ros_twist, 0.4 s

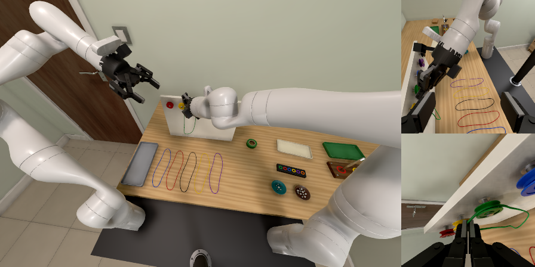R 491 127 294, 67 47 -58, -26 -58 -77, 1. L 389 232 431, -21 -83 -52, -97 24 2, 85. Camera 19 9 700, 62 8 -78, 12 -99 0

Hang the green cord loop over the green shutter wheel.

right_twist: {linear: {x: -0.001, y: -0.004, z: -0.066}, angular: {x: -0.45, y: -0.31, z: 0.37}}
right_gripper: {position: 0.000}
left_twist: {linear: {x: 0.000, y: 0.000, z: 0.000}, angular: {x: 0.00, y: 0.00, z: 0.00}}
left_gripper: {position: 0.085}
